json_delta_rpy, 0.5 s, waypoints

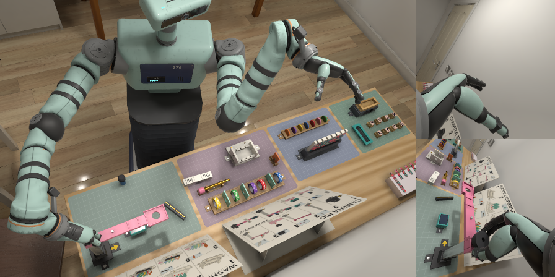R 657 -257 259, 0 -2 -100, 39 92 -1, 34, tips 12 16 105, 18 62 106, 4 62 106. L 492 348 659, 99 -6 -12, -7 -100 -3, 81, tips 13 10 103, 18 -89 104, 3 -89 105. Base. Camera 854 -73 1172, -46 19 -87, 13 98 14

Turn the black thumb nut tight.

{"right": {"position": {"x": -1.3, "y": -0.5, "z": 0.1}, "rotation": {"roll": 0.4, "pitch": -0.7, "yaw": -44.3}, "grip": 0.16, "thumb": {"thumb_x": 4.0, "thumb_y": 31.0, "thumb_z": -10.9}, "index": {"index_x": -0.9, "index_y": -21.4, "index_z": -6.9}, "middle": {"middle_x": 0.0, "middle_y": -11.3, "middle_z": -4.0}}, "left": {"position": {"x": -0.5, "y": -1.0, "z": 0.4}}, "base": {"forward": -0.1, "left": 0.0, "turn_left": 0.0}}
